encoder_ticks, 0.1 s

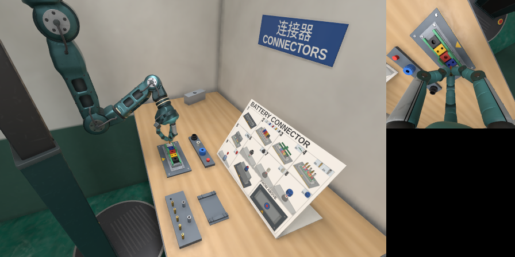R joints 18 -5 125 -39 -103 -123, 315 -150 908, -1 -1 -100, 0 100 -1, 3, tips 0 -9 152, 9 5 152, -9 5 152. Torso joints 745. Base. Camera -83 -735 1432, 56 60 -56, 72 -69 -2
2254,1993,3473,1599,881,647,3,0,-9,152,9,5,152,-9,5,152,745,0,0,2048

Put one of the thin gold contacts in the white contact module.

2202,1997,3462,1613,891,645,0,0,0,148,-2,-1,146,3,-2,146,745,0,0,2048
